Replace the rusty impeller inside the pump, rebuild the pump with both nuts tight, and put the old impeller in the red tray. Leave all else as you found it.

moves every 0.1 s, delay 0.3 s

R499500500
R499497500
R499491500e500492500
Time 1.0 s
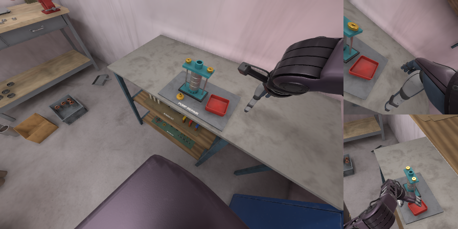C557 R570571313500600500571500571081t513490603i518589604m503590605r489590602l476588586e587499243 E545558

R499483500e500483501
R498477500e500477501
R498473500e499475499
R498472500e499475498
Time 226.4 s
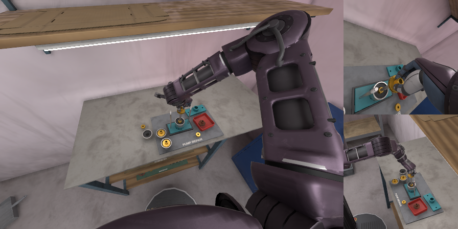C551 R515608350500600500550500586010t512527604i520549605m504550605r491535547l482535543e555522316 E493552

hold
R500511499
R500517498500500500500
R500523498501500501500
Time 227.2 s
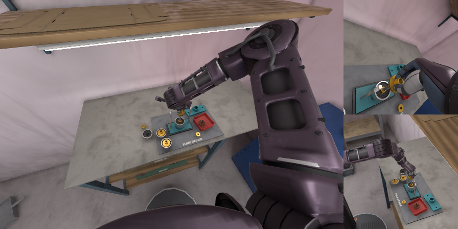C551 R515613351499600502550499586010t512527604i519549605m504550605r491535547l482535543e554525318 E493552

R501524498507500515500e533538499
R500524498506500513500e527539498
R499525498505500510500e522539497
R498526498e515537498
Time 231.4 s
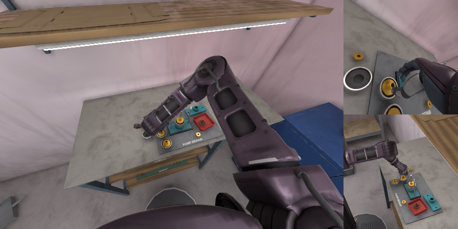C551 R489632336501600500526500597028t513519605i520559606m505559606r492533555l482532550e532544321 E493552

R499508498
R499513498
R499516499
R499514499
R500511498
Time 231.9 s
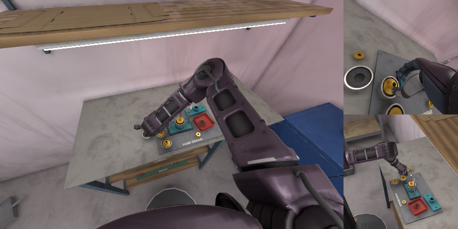C551 R489635336501600500526500597028t513519605i520559606m505559606r492533555l482532550e532545321 E493552

hold
R499501499
hold
hold
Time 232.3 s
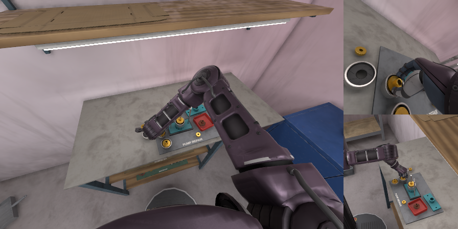C551 R489640336501600500526500597028t513519605i520559606m505559606r492533555l482532550e531550321 E493552

Rt500505500i500494500m500494500
R500500499
Rt500505500i500494500m500494500
Rt500505500i500494500m500494500
Rt500505500i500494500m500494500
Rt500500499i500493500m500494500
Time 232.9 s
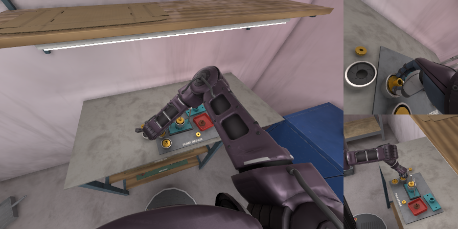C551 R488640336500600500526500597020t513523605i520555606m505555606r492533555l482532550e531550321 E493552

Rt500503499i499497499m500497499
Rt501509497i499497498m499496497l500501499
Rt501515496i499497498m499496497r500500498l501500498
Rt501516496i499495498m500495497l501500498
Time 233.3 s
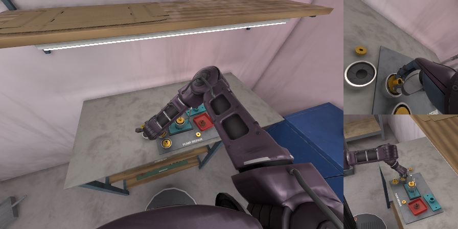C551 R489640336501600500526500597013t513524605i521549606m506550607r492533555l482532550e531550321 E493552

R499498499t501513496r500500497l501500498
R499494499i499494498m500494497l501500498
R499487499r500500498l500500498
R499475499e504477500
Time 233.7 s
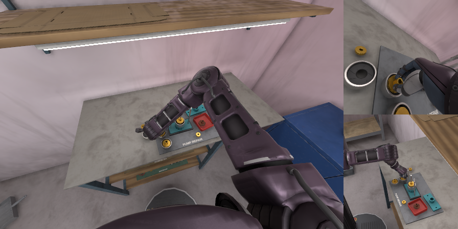C551 R489640336501600500526500597010t513527604i520549605m505550605r492533554l482533548e531551321 E493552

R500464499r500500498l500500498e506469499
R499453499e508462497
R499449500t500512497r500500498l500501498e510461495
R498450506
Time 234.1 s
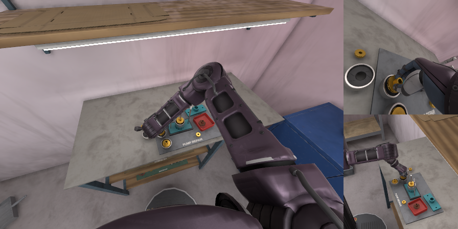C551 R488635336500600500526500597010t513527604i521549605m505550605r492533551l482533546e532546321 E493552

R497460515
R495483529r500501499l500501499
R494509540
R494530535e491528506
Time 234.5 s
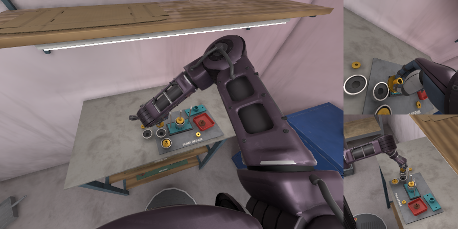C551 R488615337500600500526500597010t513527605i521549605m505550605r492533549l482534544e536531320 E493552

R496543524e492537506
R498550510t500512496r500501499l500501500e495545505
R500553501
R500549498
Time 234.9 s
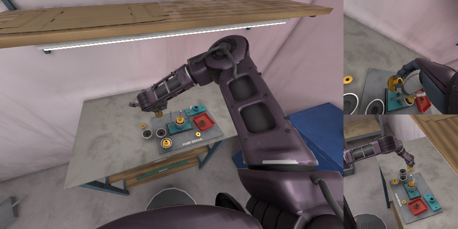C551 R486616351501600499526500597010t513527605i521549605m505550605r492534548l482534543e536534320 E493552

R499542498e500541498
R499531498r499501499e503535497
R500519499e503522497
R500508499
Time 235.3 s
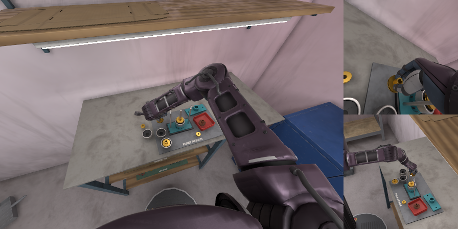C551 R486635353501600500526500597010t513527605i521549605m505550605r492535547l482535543e533550321 E493552

hold
hold
Rt500506498i499497499m500497499
Rt500499500i500499500m500499500
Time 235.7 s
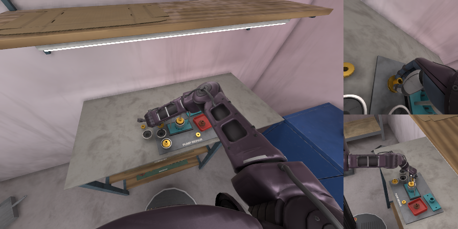C551 R486646353501600500526500597010t513527604i521549605m505550605r491536547l481535543e534562320 E493552

Rt500498500i500502500m500502500
Rt500497500i500504500m500504500
Rt500491500i500512500m500511500r500500501l500500501
Rt500480500i500523500m500522500r500498505l501498504
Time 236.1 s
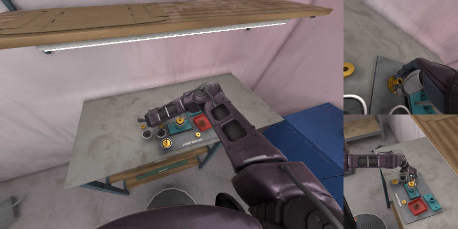C551 R486646353501600500526500597012t513526605i521549606m505550606r491536547l481535543e534562320 E493552

Rt500477500i499525500m500524500r500499504l500499503
Rt500484499m500517499r501498503l501498504
R499494499t500492499r500500504l500499503
R499487499l501499502
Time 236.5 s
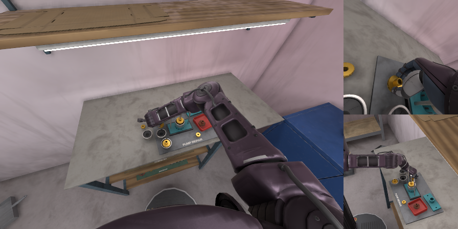C551 R486646353500600500526500597034t512516605i521562606m505562606r491535549l482535544e534562320 E493552

R499475499t500499500l500500501
R500463499r500500502l500500501
R499454498e509467503
R499450498
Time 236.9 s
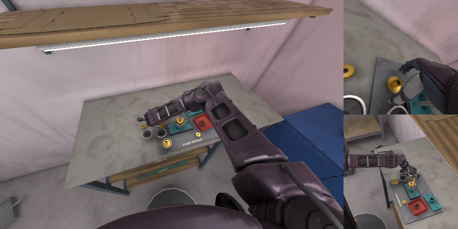C551 R486644353500600500526500597067t512500604i520579606m506579605r491534554l482533549e535561321 E493552

R499448497500500501500l501500501e509461499
R500450493501500503500e508455496
R503460482502500508500e517462495
R505472472504500514500e524471495
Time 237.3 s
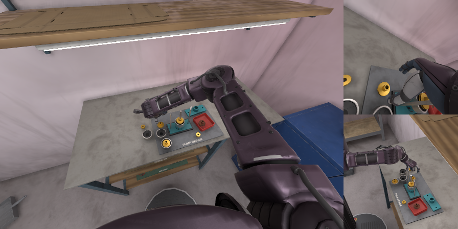C551 R486626353500600500526500597067t512499604i520579606m506579605r491534555l482533550e538548322 E493552

R507483467504500517500e526481495
R507492467504500517500e525494497
R505511473503500514500e518513501
R502530481502500510500
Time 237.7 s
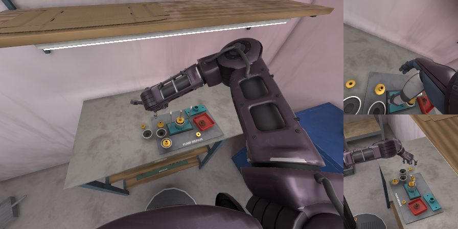C551 R487609347489599504526499597067t512499604i520579606m506579605r492534556l482533550e545533320 E493552

R500545490501500505500
R500549496
R499547499
R499542499
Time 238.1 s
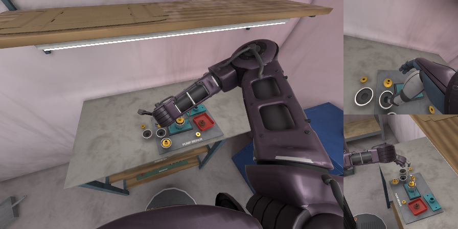C551 R488612337469595508526500597067t512499604i520579606m506579605r492534556l482533550e552536321 E493552

R499529499
R500517498
R500508499e503513498
Re506511498
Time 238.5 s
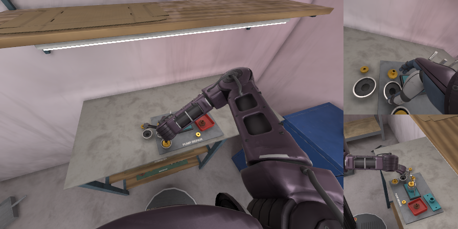C551 R489632336467594509526500597067t512499604i520579606m506579605r492534556l482533550e551553322 E493552

hold
hold
hold
hold
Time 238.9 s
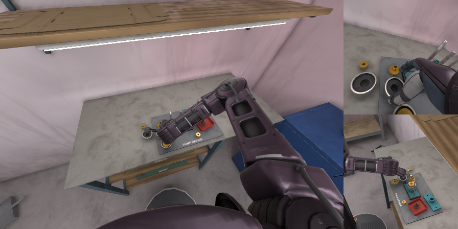C551 R489637336468594509526500597067t512499604i520579606m506579605r492534556l482533550e552559321 E493552

R499504499
R499508499
R499513499
R499516498
R499515499
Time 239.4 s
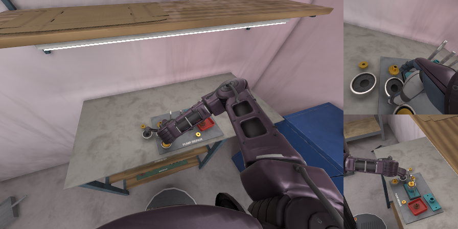C551 R489637336468594509526500597067t512499604i520579606m506579605r492534556l482533550e552560321 E493552

R499511499
hold
hold
R499500499
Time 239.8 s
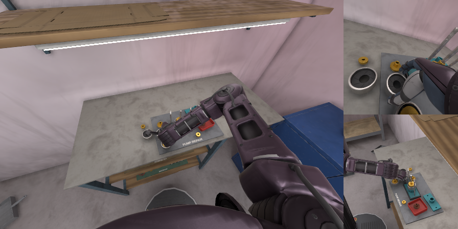C551 R489643336468594509526500597067t512499604i520579606m506579605r492534556l482533550e551565320 E493552

hold
Rt500506500i500496499m500495500
hold
Rt500506500i500496500m500495500
Rt500505500i500494500m500495500
Rt500500501i500494500m500495500
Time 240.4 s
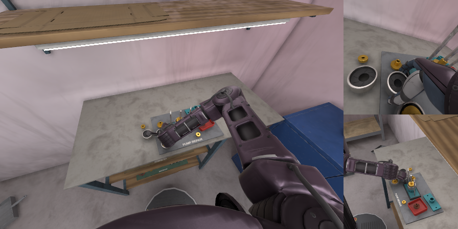C551 R489645336468594509526500597065t512501604i520578606m506578605r492534556l482533550e551566320 E493552

Rt500499500i500495500m500498500
Rt500506500i500499500
Rt501517499i500496500m500496499r500500498l500500498
Rt501524498i499492500m500491499
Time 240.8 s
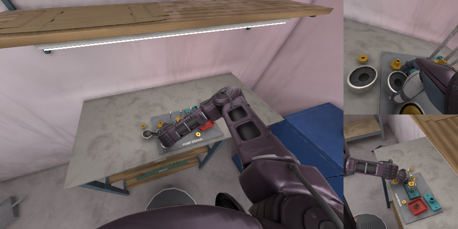C551 R489645336468594509526500597055t512505605i520572605m505572605r492534556l482533550e551566320 E493552

Rt502523497i499490499m500489498r500500497
R499498499i499488499m500488498l501500498
R499493499r500500498
R499485499r500500498l501500498
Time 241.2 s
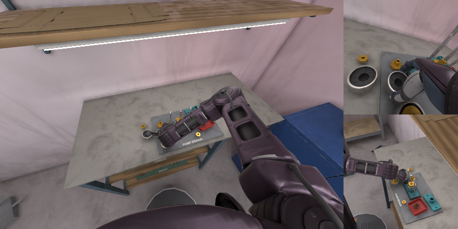C551 R489645336468594509526500597051t512508605i520572605m505572605r492534554l482533549e551566320 E493552

R499471499r500500498l500500498
R500458499
R499449499r500500498l500500498e508466502
R499445499e508460502
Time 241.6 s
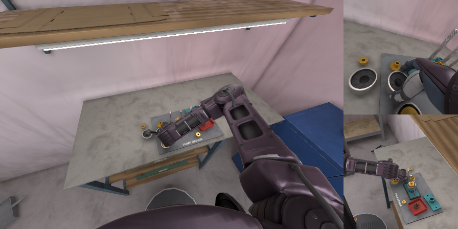C551 R489640336468594509526500597051t513508605i520571605m506572605r492534552l483533546e552564320 E493552

R498444499e502452499
R499443499r500501498l500501499e498440495
R502443500500501500500e500437490
R508448504500503500500e511450487
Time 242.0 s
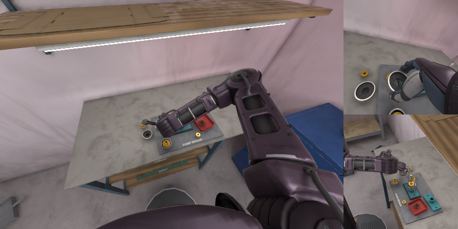C551 R489620336467594509526500597051t513508605i520571605m506572605r492534549l482533544e555551321 E493552

R524466512500507500500e525473487
R539484520500511500500e533490488
R548495524500513500500e536497487
R547500524500513500500e533503488
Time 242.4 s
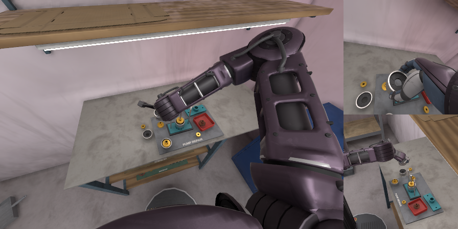C551 R492598337468594510529500596051t513508605i520571605m506572605r492534548l482534543e558528318 E493552

R538508519500511499500e525508492
R525517513500508499500e514513498
R512519506e504514502
R503514501501502500500e500510503
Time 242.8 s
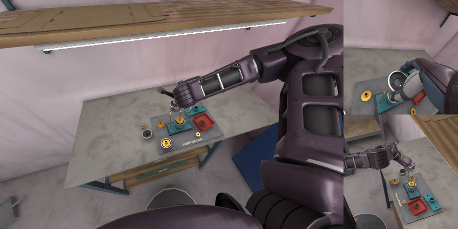C551 R510596347469594515546500589051t513508605i520571605m506572605r492534548l482534543e572526312 E493552

R500507499
R499502499
hold
hold
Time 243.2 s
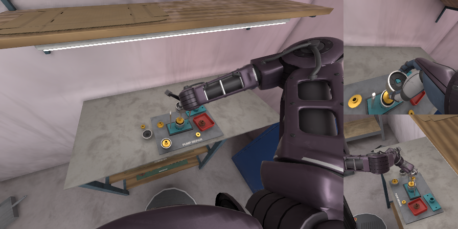C551 R516603350471594517551500586051t513508605i520571605m506572605r492534548l482534543e575530312 E493552

hold
R499506497
R499514497
R499525497
R499534498e494522507
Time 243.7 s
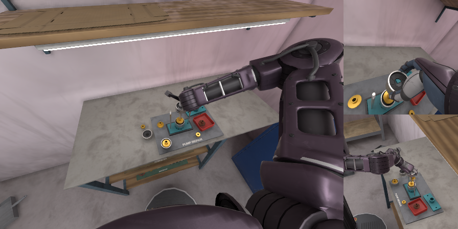C551 R516604350471594517551500586051t513508605i520571605m506572605r492534548l482534543e575531313 E493552

R499538498e493525507
R499535499e496528505
R499526499e501527502
R500519499e503522500
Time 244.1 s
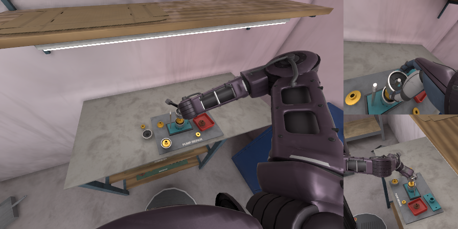C551 R516616350471594517551500586051t513508605i520571605m506572605r492534548l482534543e573538315 E493552

R500514498e501513501
R499511498
R499505499
R499502499
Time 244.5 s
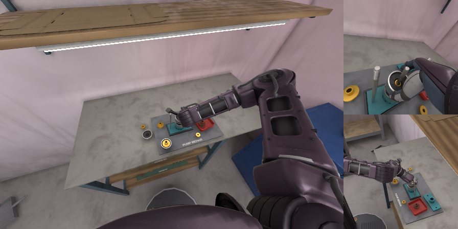C551 R516627350471594517551500586051t513508605i520571605m506572605r492534548l482534543e572549316 E493552

hold
hold
hold
Rt500511499i499494500m500494499
R499501499500499500500t499500500i499500500m500499500
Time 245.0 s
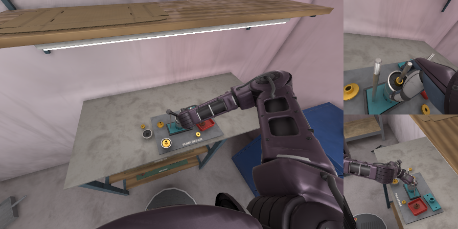C551 R516629350471594517551500586051t513508605i520571605m506572605r492534548l482534543e572551317 E493552

Rt500498500i500502500m500502500
R499500499500500500500t500496500i500504500m500504500
R499500499t500493500i500507500m500507500r500500502l500500501
R499499499r500500503l500499503
R499494499m500503500
R499486499t500499500r500499505l500499504
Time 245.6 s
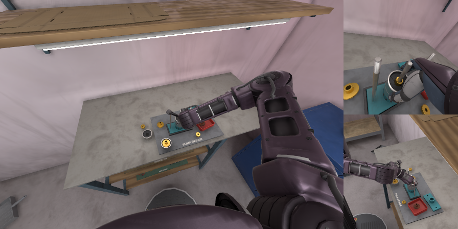C551 R515629350471594517550500587056t513505605i520574605m506574605r492534548l482534543e572551317 E493552

R499473499
R499462499r500500504l501500503e506473496
R499453499
R496451499499499499500
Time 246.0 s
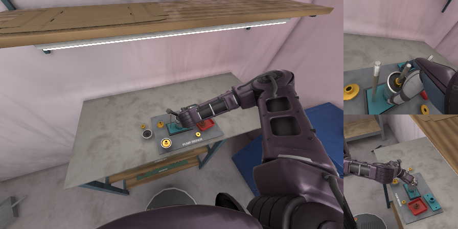C551 R516626350471594517550500586068t513499605i520579605m506579605r492534552l482533547e573549316 E493552

R486461501498494496500
R475475503496489493500e480476503
R467491505496486490500
R465500505496485490500
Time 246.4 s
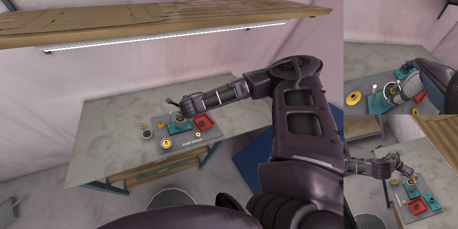C551 R515609350471594517550500587068t513499605i520579605m506579605r492534555l483533550e576538314 E493552

R465503505496485490500
R467504504497485490500
R467505503498485490500e463497506
R467508503499485490500
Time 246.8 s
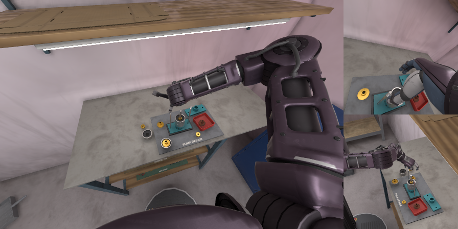C551 R504603351481598507533500594068t513499605i520579605m506579605r492534556l483533550e565531317 E493552

R472521503499488491500
R480536502500491494500e476531508
R490546501500495497500e489541507
R497551499
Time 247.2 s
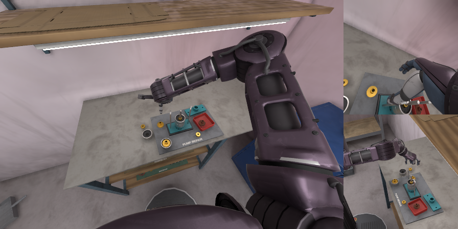C551 R491605353495600501512500599068t513499605i520579605m506579605r492534556l483533550e550530319 E493552

R501549498
R501541498e499540500
R499529498
R500518499
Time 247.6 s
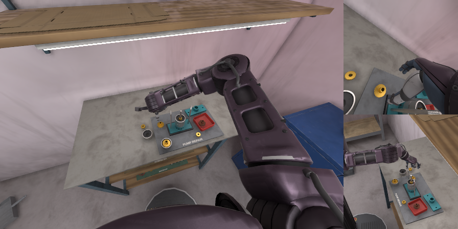C551 R486623354501600499503501600068t513499605i520579605m506579605r492534556l483533550e543545322 E493552

R499508499
R499503499
hold
hold
